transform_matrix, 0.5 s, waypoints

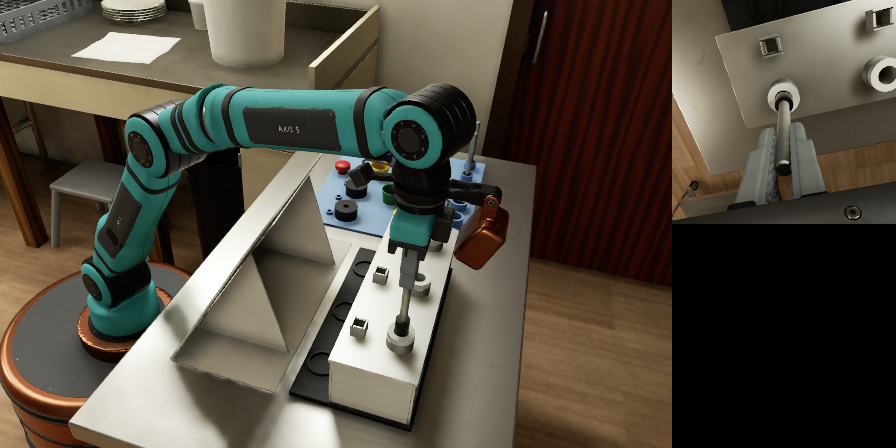R 847 -296 247, 0 0 -100, 2 100 0, 11. Base. Camera 913 -887 748, -23 78 -58, 95 31 3
matrix: -1.000 0.017 0.002 0.847 0.017 1.000 0.000 -0.296 -0.002 0.000 -1.000 0.247; gripper: 0.011
base: 0.000 0.000 0.000

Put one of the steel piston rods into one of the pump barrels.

matrix: -1.000 0.017 -0.003 0.846 0.017 1.000 0.005 -0.296 0.003 0.005 -1.000 0.195; gripper: 0.000
base: 0.000 0.001 0.001
